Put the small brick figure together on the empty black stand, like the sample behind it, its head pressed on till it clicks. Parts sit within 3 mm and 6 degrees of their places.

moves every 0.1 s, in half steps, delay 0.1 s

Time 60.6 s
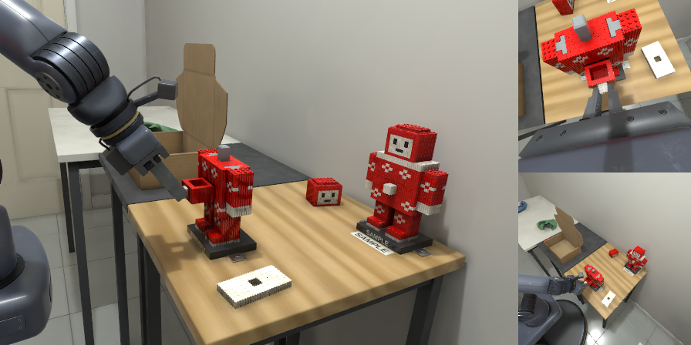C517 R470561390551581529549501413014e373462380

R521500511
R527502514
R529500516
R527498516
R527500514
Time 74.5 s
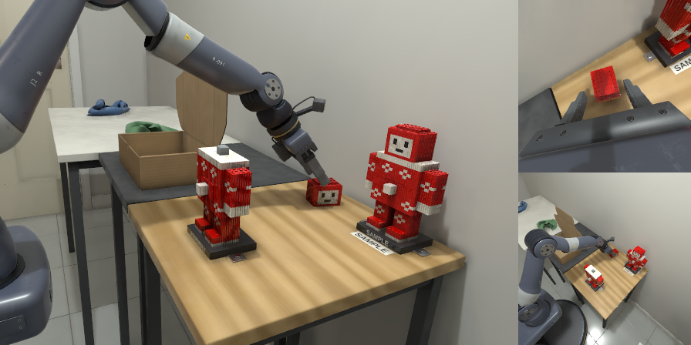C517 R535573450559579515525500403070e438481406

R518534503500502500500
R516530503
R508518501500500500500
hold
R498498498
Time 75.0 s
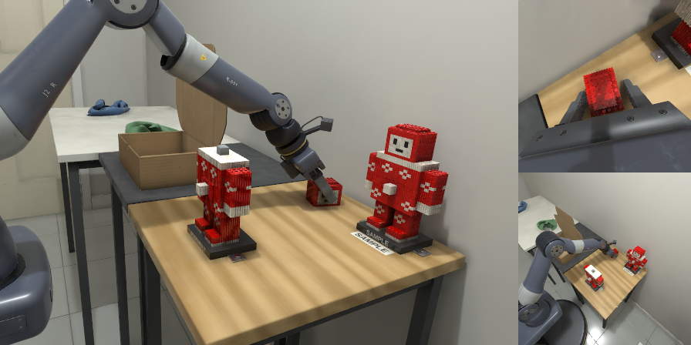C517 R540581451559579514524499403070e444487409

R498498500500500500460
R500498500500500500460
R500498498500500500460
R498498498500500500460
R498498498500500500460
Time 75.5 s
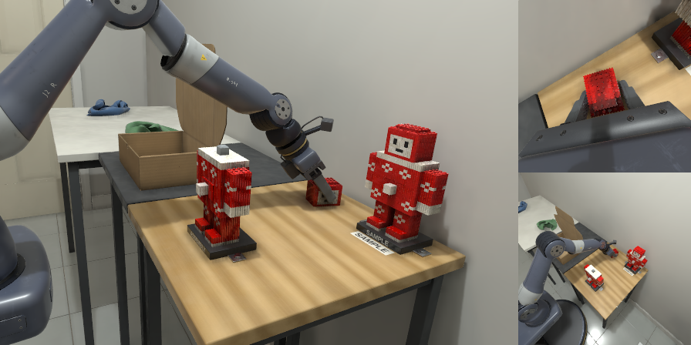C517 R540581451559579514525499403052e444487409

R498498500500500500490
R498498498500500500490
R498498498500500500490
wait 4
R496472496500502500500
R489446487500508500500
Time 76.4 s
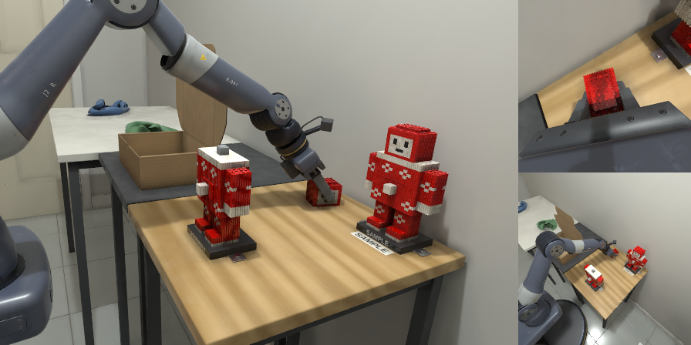C517 R540581451559580514524499403048e444487409

R470434468502524498500
R454438447502540500500
R444440436500550500500
R442446432500552500500
R438446432500552500500
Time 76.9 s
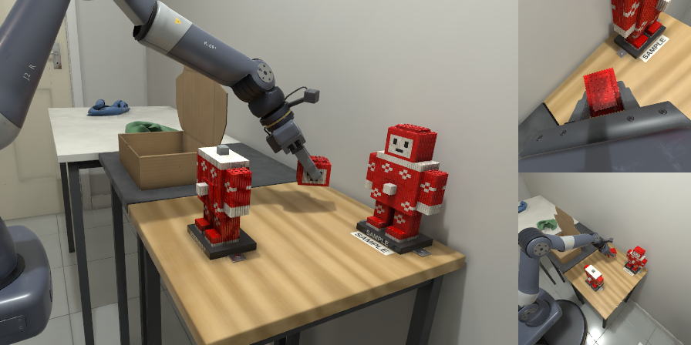C517 R530565439561579496493500400048e432477405

R436446432500552500500
R436446432500554500500
R437446430500554500500
R435446431500552502500
R435446431500552502500
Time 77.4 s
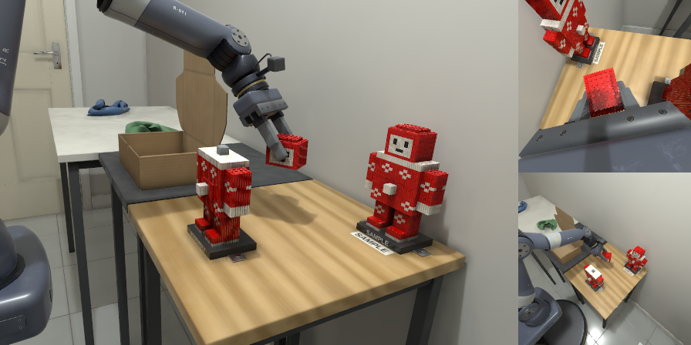C517 R515552423554579470451501413048e419469399

R434446433500552500500
R436448438500552500500
R444456446500544502500
R459470459500532502500
R478482476498518502500
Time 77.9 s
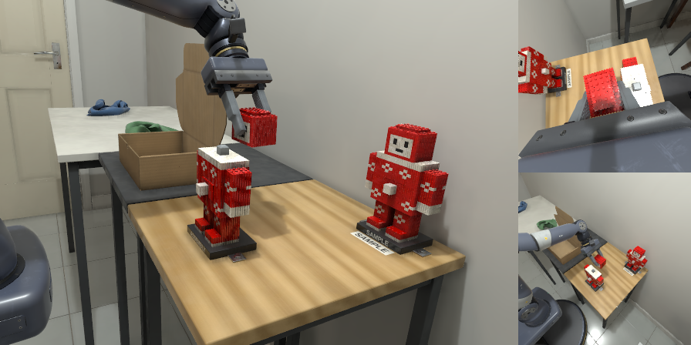C517 R497537405534579449416501445048e409465393

R491492489498508500500
R498498496500504500500
R498498498
hold
hold
hold
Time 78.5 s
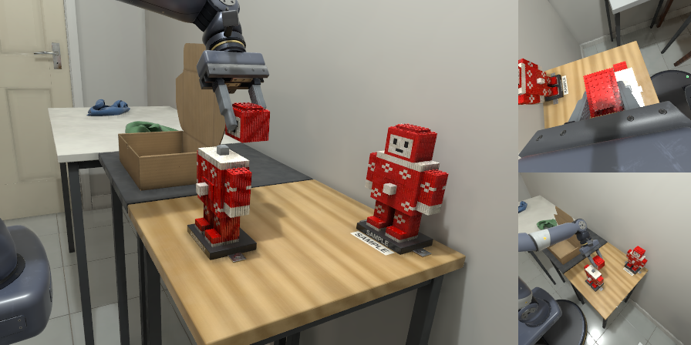C517 R495535403530579446413500451048e408464392

R481500489500500502500
R462500475
R456502471500500502500
R462506475
R479512487500500502500
R492514495
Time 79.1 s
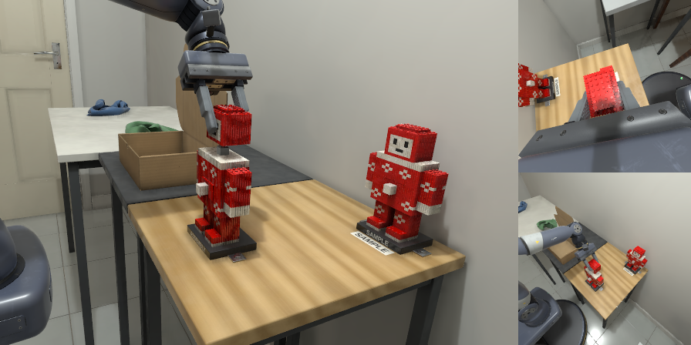C517 R487536398529579446413499451048e401462387

R500520498
R500520500
R500516500
R500508500
hold
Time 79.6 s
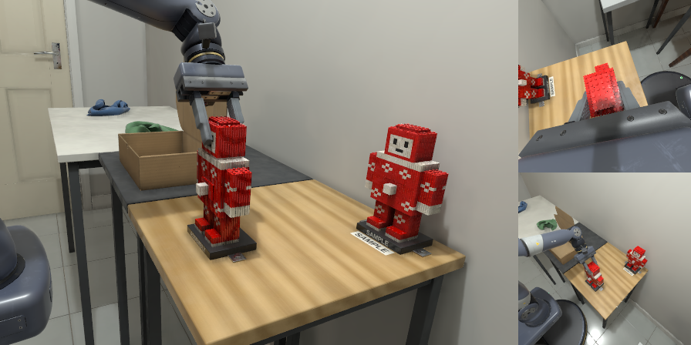C517 R486541398529579446413498451048e402462388

hold
R500502498
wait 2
R500508498
R500512496
R502518496
R502520494
R502522494
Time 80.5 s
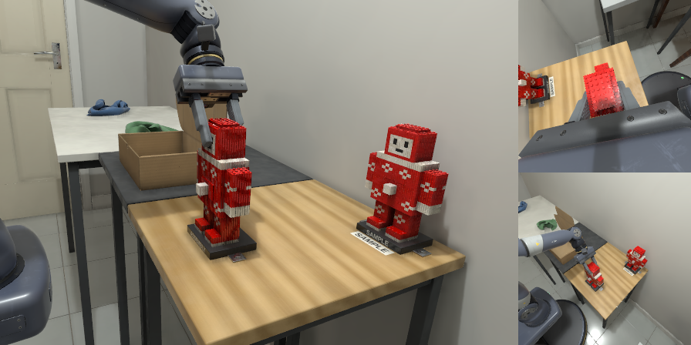C517 R486541397529579446413499451048e402462388

R502520494
R502516496
R502510496
R502504498
R500498498
R500496498
R500494498
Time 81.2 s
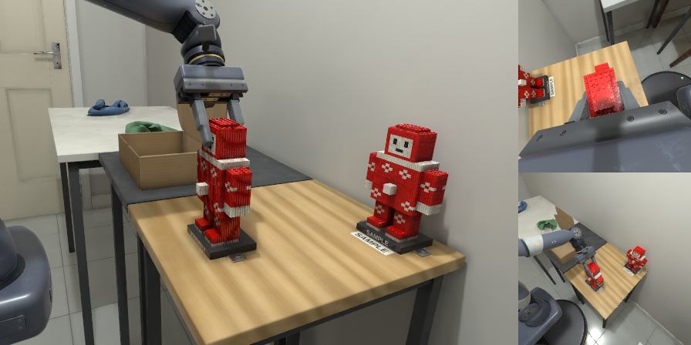C517 R486541397529579446413498451048e402463388

R498492500
R498494500
hold
hold
R500502500
R500506500500500500513
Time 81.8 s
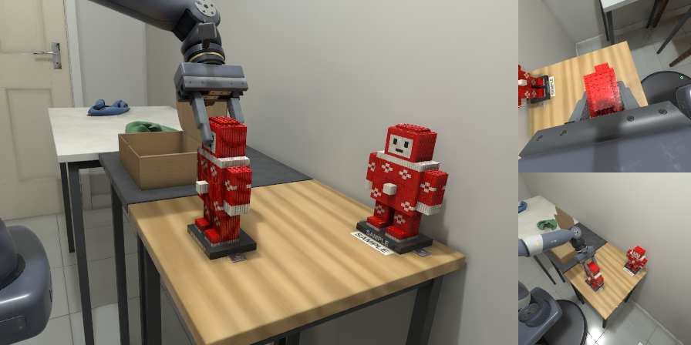C517 R486541397529579446413498451048e402462388

R500506498
R498502498
hold
R498496500
R498472506
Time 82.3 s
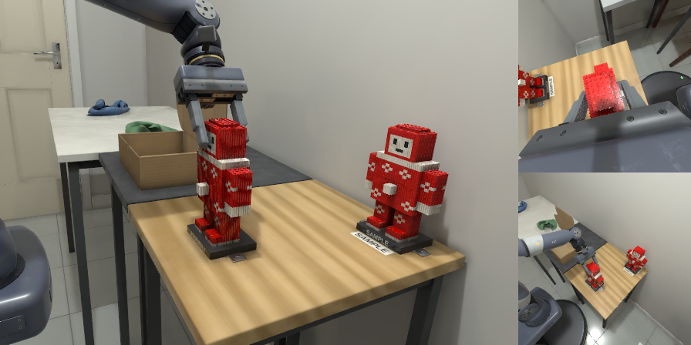C517 R486542397529579446413498451061e402462388

R495444510500500500540
R491424511500500500540
R490416503500504500540
R493436461500514500537
R496468416500526502500
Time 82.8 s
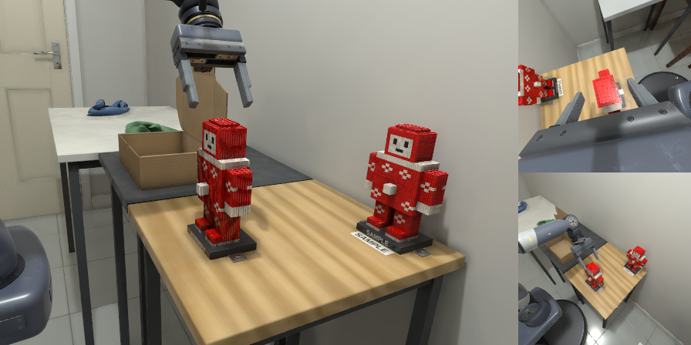C517 R484524399528579446412499453086e398462386

R499488392500532500500
R500496386500532500500
R500500386500532500500
R501502392498532500500
R500502408498528500500
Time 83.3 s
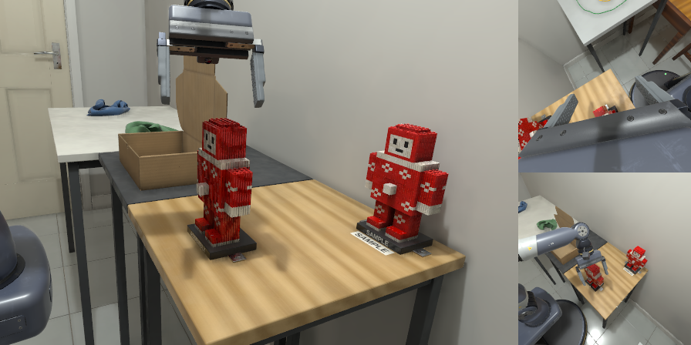C517 R484522370510580441402498480110e397461382

R501500430498520500500
R501500460500512500500
R499500482
hold
R500500498498500500500
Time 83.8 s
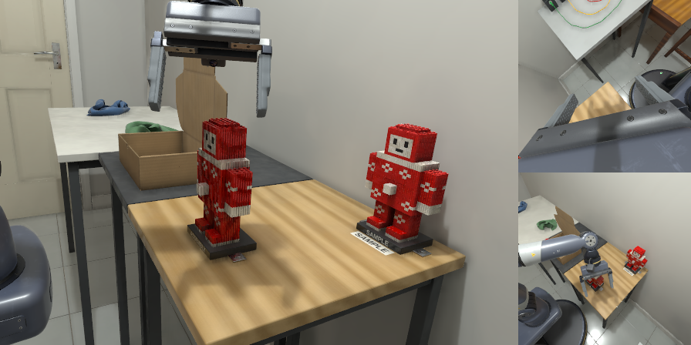C517 R484522357502580440400498493110e400462380

hold
hold
hold
hold
hold
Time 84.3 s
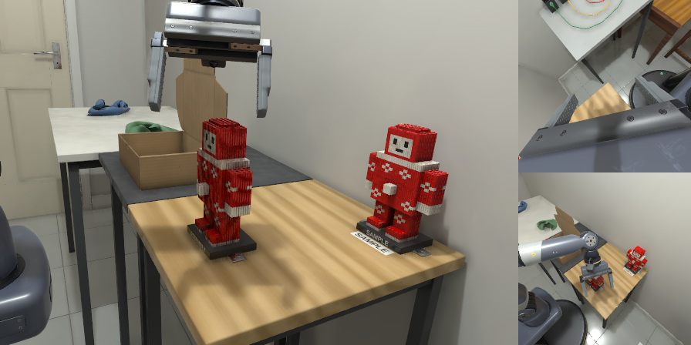C517 R484522357502579439400498494110e400462380

R500500500
hold
hold
hold
hold
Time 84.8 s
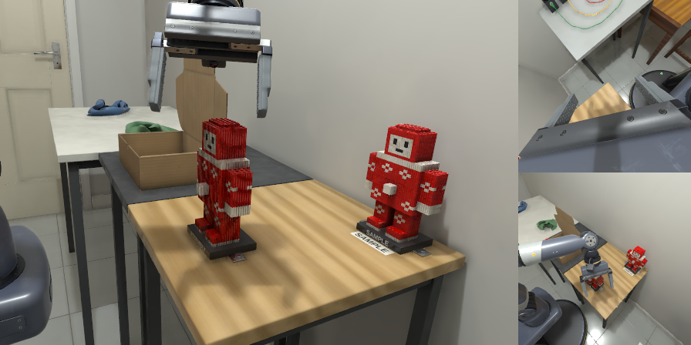C517 R484522357502579439400498494110e400462380

done
